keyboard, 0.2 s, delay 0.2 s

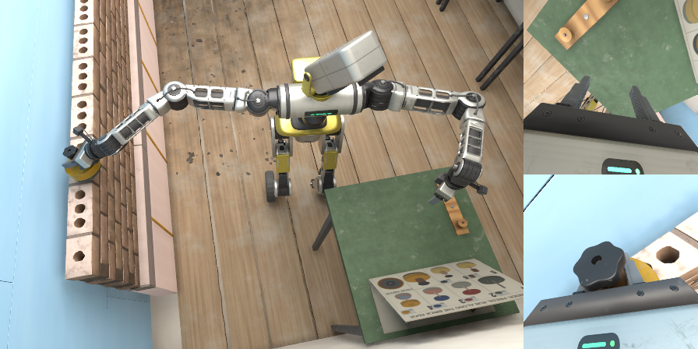R -742 1141 542, -90 44 -7, 9 32 94, 39. L 592 1200 419, 0 100 1, -63 0 -78, 72. Base. Camera 1401, -3 92 38, 100 3 0

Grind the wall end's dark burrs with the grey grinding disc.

R> d26 f1 w5 x11 B 0 -1 0.0
